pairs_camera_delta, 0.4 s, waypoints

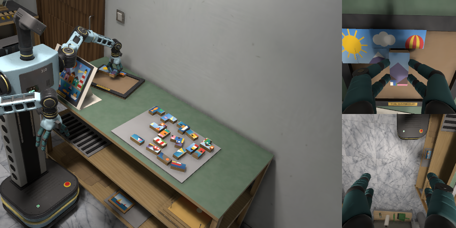R -527 111 1422, -15 79 59, 56 -43 71, 112, tips 19 -66 131, 19 66 131, -19 66 131, -19 -66 131. L -424 -317 2392, -15 79 59, 91 35 -24, 34, tips 18 26 131, 19 -25 131, -19 -25 131, -19 25 131. Base. Camera 1301, 15 -79 -59

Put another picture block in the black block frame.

R: position x=+0 y=+0 z=+0 | L: position x=+0 y=+10 z=+6 grip=-15 thumb thumb_x=+0 thumb_y=-9 thumb_z=-2 index index_x=+0 index_y=+15 index_z=-4 middle middle_x=+0 middle_y=+15 middle_z=-4 ring ring_x=+0 ring_y=-15 ring_z=-4 | base forward=+0 left=+0 turn_left=+0.0
